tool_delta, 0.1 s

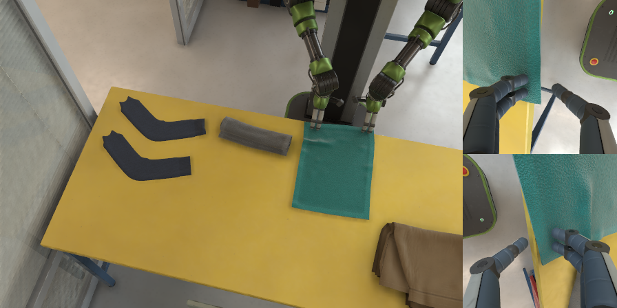R 289 1518 952, -10 91 -40, -21 -41 -89, 34, tips 0 -26 146, 12 25 147, -12 25 147. L 488 1518 933, -10 91 -39, 21 40 89, 34, tips 0 26 145, 12 -25 146, -12 -25 146. Base. Camera 2328, -3 88 47, 100 3 0

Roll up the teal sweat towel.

R500500502500500500501t500499499i500501500m500501500 L500500500500500500499t500501500i500500500m500500500 B500500500
